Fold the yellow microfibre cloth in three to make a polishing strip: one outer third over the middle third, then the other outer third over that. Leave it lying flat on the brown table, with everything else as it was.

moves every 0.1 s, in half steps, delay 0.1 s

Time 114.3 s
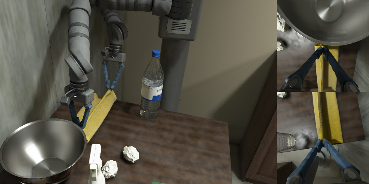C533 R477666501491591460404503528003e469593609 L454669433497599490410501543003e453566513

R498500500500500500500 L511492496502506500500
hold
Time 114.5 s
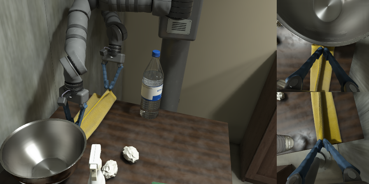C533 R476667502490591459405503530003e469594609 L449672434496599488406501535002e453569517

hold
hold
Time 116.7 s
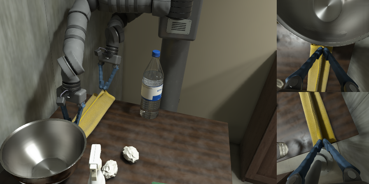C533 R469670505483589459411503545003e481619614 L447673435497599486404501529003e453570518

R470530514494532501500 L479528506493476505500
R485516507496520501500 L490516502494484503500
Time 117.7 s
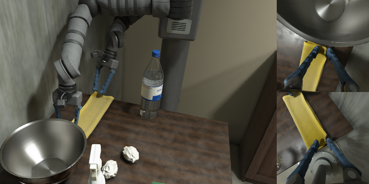C533 R464675507475588459420505560030e484624617 L443678436497598483401499515030e454577522

R463492511510500500500 L464494513
R452486515516500499500 L452486515
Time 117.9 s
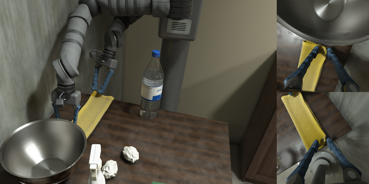C533 R461675508474588461420503560030e484623616 L441677437497598483401499515030e454577523

R450464515518500499500 L448464518e498474513
R455440510520502498540 L456438514500500500540e498454513
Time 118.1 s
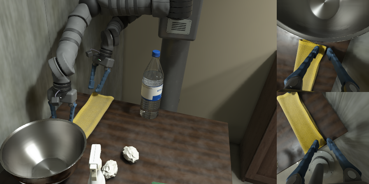C533 R457674509475590465420501560030e482620615 L437676438497598482401500515030e455577524

R472424491518500499500 L485410509506500499500e496428501
R488420468514500499500 L516392501512500498500e495410487
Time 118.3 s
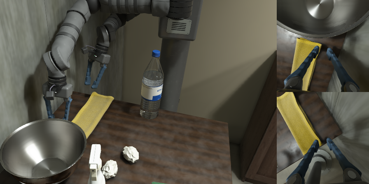C533 R454670510475592469420498560030e479616613 L434672439497598482401499515030e454573525

R500426447 L546384496518500497500e497396472
R504432436504500499500 L560390495520500496500e501396463
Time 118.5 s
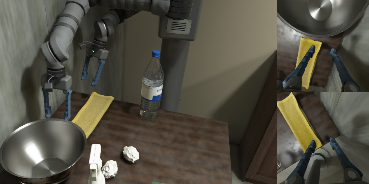C533 R452661506475593474420495560067e477610607 L435660440497599486401499515069e454566524

R505448440500500500500 L558410495522500496500e504410457
R503462451496500501500e498464458 L550434495519500494500e506430454
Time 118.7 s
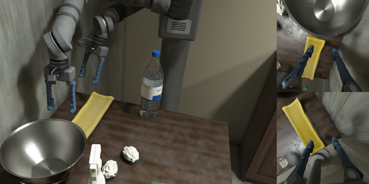C533 R453655501476594475420495560070e477606601 L440650439498600492401499516070e454557522

R501480471e496474480 L532462498513500495500
hold
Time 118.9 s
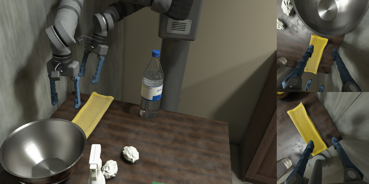C533 R453652497475593474420495560070e477603596 L444645439499600498401500516070e455550518

hold
hold
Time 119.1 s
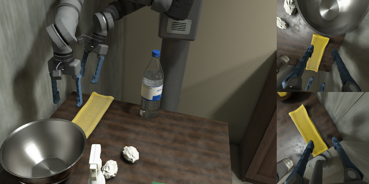C533 R453651496475593474420496560070e477601595 L446644439500600499401500516070e455547516

hold
hold
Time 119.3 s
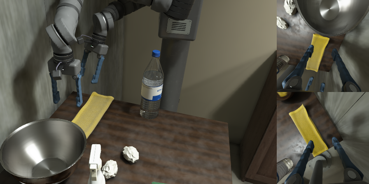C533 R453651496475593474420496560070e477601595 L446644439500600499401500516070e455547516

hold
hold
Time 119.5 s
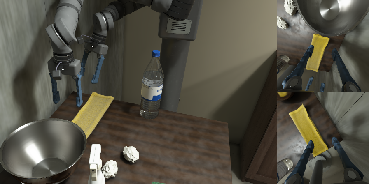C533 R453651496475593474420496560070e477601596 L446644439500600499401500516070e455547516

hold
hold
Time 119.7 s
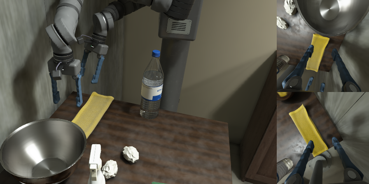C533 R453651496475593474420496560070e477601596 L446644439500600499401500516070e455547516

hold
hold
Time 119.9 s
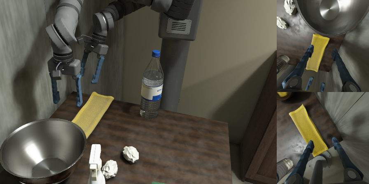C533 R453651496475593474420496560070e477601596 L445644439500600499401500516070e455547516

done
